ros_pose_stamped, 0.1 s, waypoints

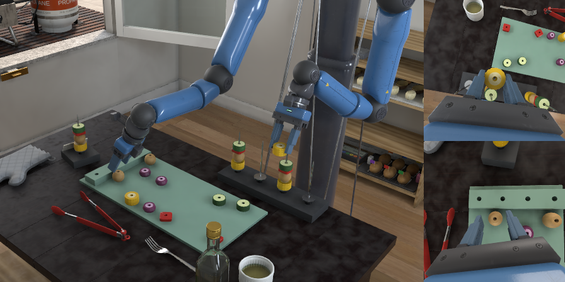R 567 -448 77, 0 -47 -88, -100 0 0, 50. L 424 40 214, 46 -7 -88, -14 -99 0, 41. Base. Camera 1734 533 993, -77 -42 -48, -49 87 2
right_pose: {position: {x: 0.5674, y: -0.4483, z: 0.0769}, orientation: {x: 0.686, y: -0.686, z: 0.171, w: 0.171}}
right_gripper: {position: 0.0505}
left_pose: {position: {x: 0.4235, y: 0.0398, z: 0.2144}, orientation: {x: 0.968, y: -0.067, z: 0.240, w: 0.018}}
left_gripper: {position: 0.0411}
base: {forward: 0.0000, left: 0.0000, turn_left: 0.000}

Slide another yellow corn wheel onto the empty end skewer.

right_pose: {position: {x: 0.5676, y: -0.4485, z: 0.0776}, orientation: {x: 0.686, y: -0.686, z: 0.173, w: 0.170}}
left_pose: {position: {x: 0.3955, y: 0.1059, z: 0.2147}, orientation: {x: 0.970, y: -0.043, z: 0.239, w: 0.010}}
left_gripper: {position: 0.0379}
base: {forward: -0.0001, left: -0.0006, turn_left: -0.001}
